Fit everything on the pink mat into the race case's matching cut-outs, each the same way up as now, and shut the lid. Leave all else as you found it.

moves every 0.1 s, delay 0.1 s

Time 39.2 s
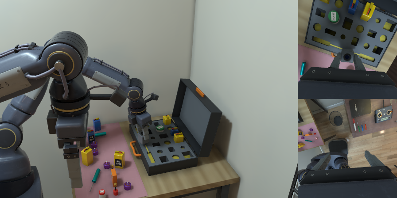C528 R466606374500600500512500401110e393575372 L499694526515599508552500414039e419598519

L552499480501510500500
L553499480501510500500
L552500480500509499500
L551501481500508499500
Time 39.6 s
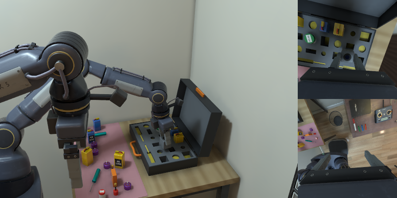C528 R466606374500600500512500401110e393575372 L522694518515599507538500407039e436610514

L547501483500507499500
L536504486500505499500
L523506491500503499500
L511505496
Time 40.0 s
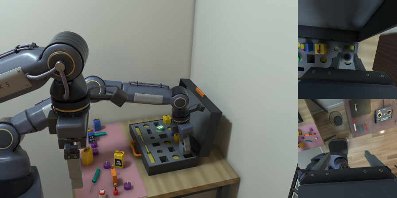C528 R467606374500600500512500401110e393575372 L540697511516599505529500404039e453631503

hold
hold
hold
L499501501
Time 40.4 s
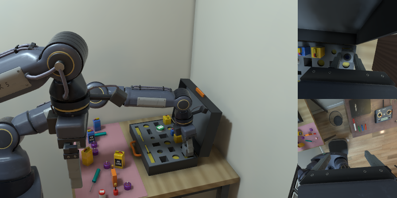C528 R466606374500600500512500401110e393575372 L541697510516599505529500404039e453632502

L499503501
L499505500501500500500
L499506500
L499508499
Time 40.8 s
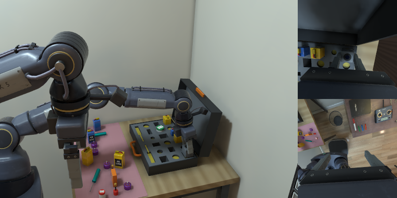C528 R466606374500600500512500401110e393575372 L541699511516599505529501404039e454633502

L499510500
L499508500
L499506500500500499510
L499503500500500499505
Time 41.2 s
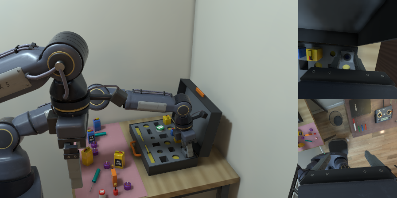C528 R466606374500600500512500401110e393575372 L541703511516599505529500404039e454635503

hold
L499499500
hold
hold
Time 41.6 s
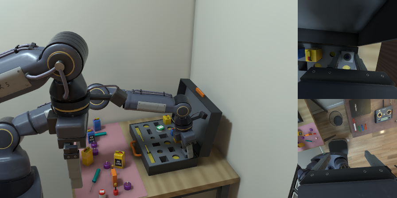C528 R466606374500600500512500401110e393575372 L541704511517598505529500404044e454634503

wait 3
L492488495500498500500
L484479490500496499500
L473479482501494498500e478456508
L463489476501492498490
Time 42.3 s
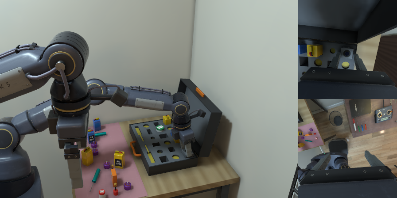C528 R467606374500600500512500401110e393575372 L539700509517598506532500405044e451627504

L457494472501490498500
L453497471501488498500
L451498469501486497500
L450499469501485497500
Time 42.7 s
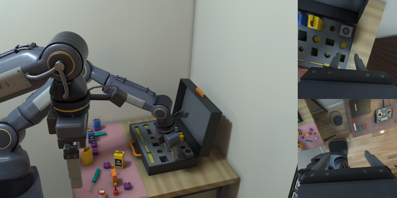C528 R466606374500600500512500401110e393575372 L522697498520597510545500411037e439608504

L449500468502484497500
L450500470502484498500
L450499469502485498500
L451500470503486498500
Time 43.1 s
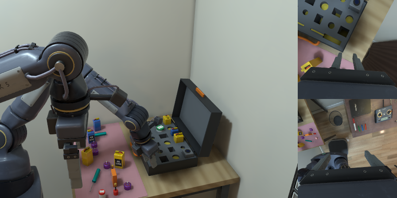C528 R466606374500600500512500401110e393575372 L501697484522596518564500423034e428594495

L451501469503486498500
L451501469502487498500e483487479
L459502475502490499500
L470504482501494500500
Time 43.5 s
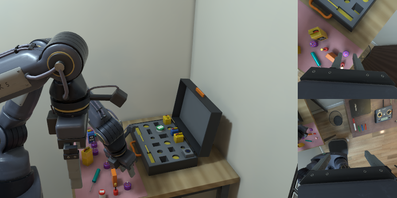C528 R466606374500600500512500401110e393575372 L480697471521594525578500437034e420586484

L483505490500497500500
hold
hold
hold
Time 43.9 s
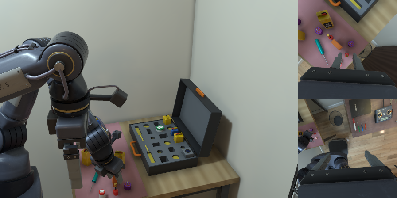C528 R466606374500600500512500401110e393575372 L472699466520594528581500442034e418585480

L499499500
L499502500
L499514500500499500500
L499526500
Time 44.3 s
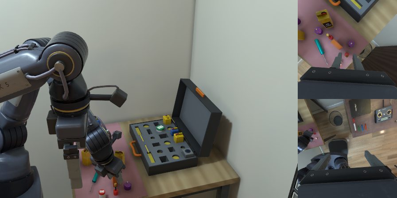C528 R466606374500600500512500401110e393575372 L472701466520594528582500442034e419586479

L499530500
L499526500500500500475
L498516500
L499506500
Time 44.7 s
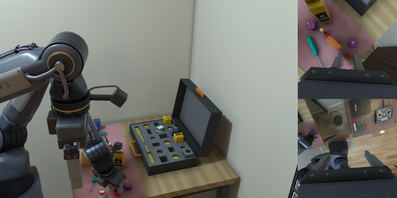C528 R466606374500600500512500401110e393575372 L472711466519594528582500443034e425590474

L499501500
hold
hold
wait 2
L499484501500502500500
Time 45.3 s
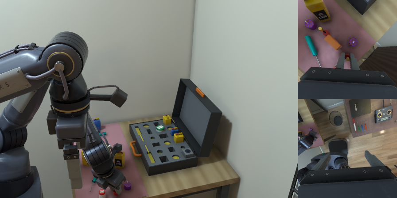C528 R466606374500600500512500401110e393575372 L472712466519594528582500443017e426591473

L501467502500504500500
L505454505500506500500
L512451511500507500500
L524466521500509500500
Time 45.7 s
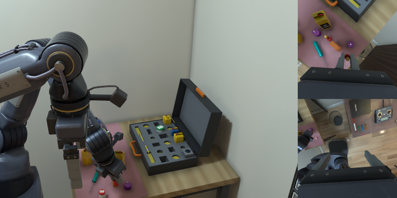C528 R466606374500600500512500401110e393575372 L474698467521594526578500437017e419586480

L536485532501510500500
L543496537501511500500
L543498538500511499500
L543499538500512499500
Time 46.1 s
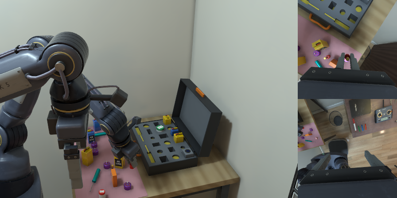C528 R467606374500600500512500401110e393575372 L489691480524594523568501427017e418586490

L544499538500512499500
L544500538500513499500e520521525
L543500539500513499500
L543499539500512500500
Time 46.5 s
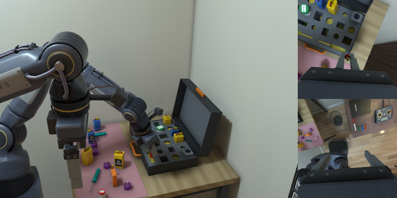C528 R466606374500600500512500401110e393575372 L508692497529594518554500416017e425593499

L543498537500511499500
L543499536500511499500
L542501536500511499500
L540507535501510499500
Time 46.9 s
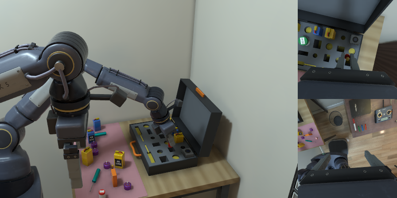C528 R466606374500600500512500401110e393575372 L527691513531594513539500408017e434605508

L533514529501508499500
L521520518500505499500
L508520506500503499500
L501512500
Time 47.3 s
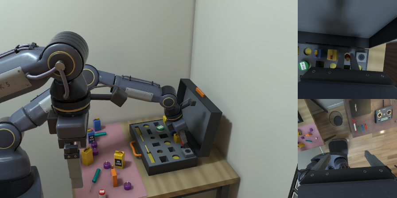C528 R467606374500600500512500401110e393575372 L539698523533594510530499405017e444620513

hold
hold
hold
L498501499500500501500
L498503498
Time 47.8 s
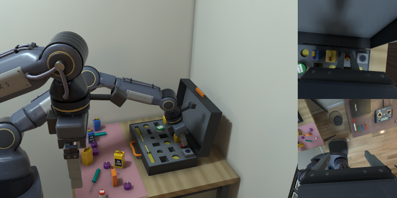C528 R466606374500600500512500401110e393575372 L539700523533594510529500404017e444622513

L499505498
L499506499
L499505500
L499504500500500500512
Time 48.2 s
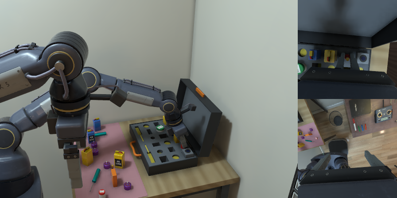C528 R466606374500600500512500401110e393575372 L538703523532594510529500404017e445623513

L499502500
L499501500
hold
hold
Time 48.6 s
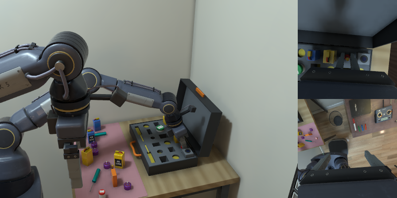C528 R466606374500600500512500401110e393575372 L539704523532594510529500404025e445624513

hold
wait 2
L499482500
L495466499500501500500
L478464493500504501500
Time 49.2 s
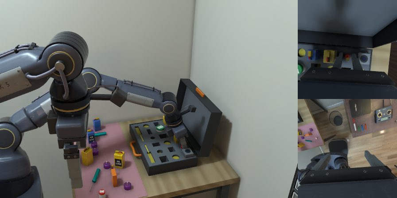C528 R466606374500600500512500401110e393575372 L538702523532594510529500404029e445623513

L458476487499508503522e468464511
L446486485499511503500e462463515
L441494484499514504500
L439498482499515505500
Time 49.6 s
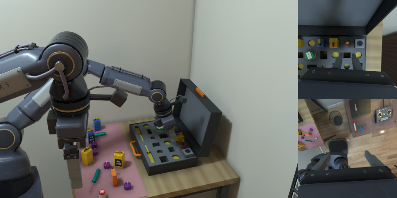C528 R466606374500600500512500401110e393575372 L524691519530595506519500402033e432608516

L439500482500515506500
L439500482500516506500
L438501483500516506500
L439502484500514505500
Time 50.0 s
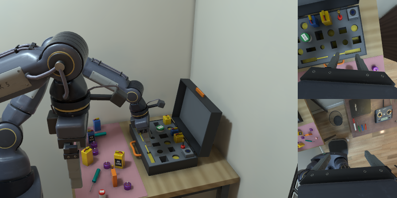C528 R466606374500600500512500401110e393575372 L499691511524597500497501400051e416596519

L443503484500512504500
L455504488500509503500
L469505491500506503500
L485503496
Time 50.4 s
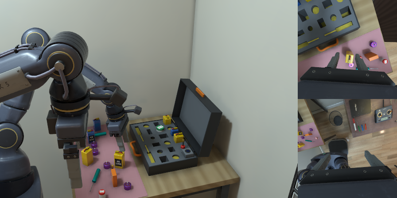C528 R466606374500600500512500401110e393575372 L476692505519598497479501402051e402589518

L494501498
hold
hold
L500509500
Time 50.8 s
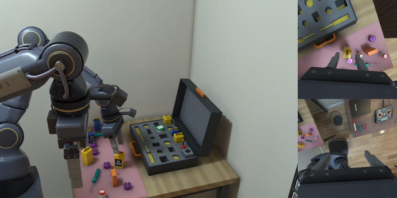C528 R466606374500600500512500401110e393575372 L472693504517598496477500403051e400588518

L500518500
L499522500
L499519500500500500470
L499512500
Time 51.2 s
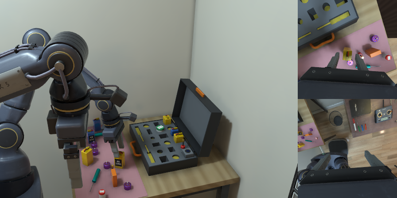C528 R466606374500600500512500401110e393575372 L472699504517599496477500403051e404590519

L499506500
hold
hold
hold
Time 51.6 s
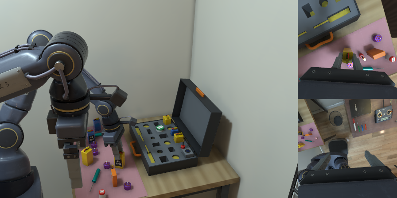C528 R466606374500600500512500401110e393575372 L472703504517599496477500403030e407591520

hold
hold
L501485502500498500500
L506472505500496500500
L517468514500493500500e492498502
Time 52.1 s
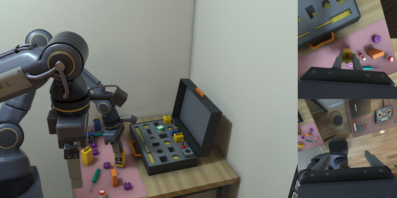C528 R466606374500600500512500401110e393575372 L473699505517599496479500402030e405591519

L529471524500490500500
L537480532500488500500
L540488534500487499500
L540495535500486499500
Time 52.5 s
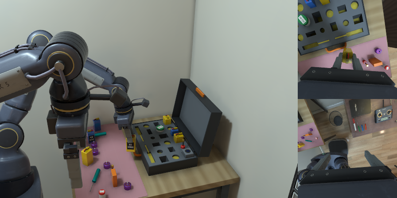C528 R466606374500600500512500401110e393575372 L486689516517599499494500400030e406592521

L540497535501485499500
L542498535501485499500
L542499534500486499500
L539501533500488500500
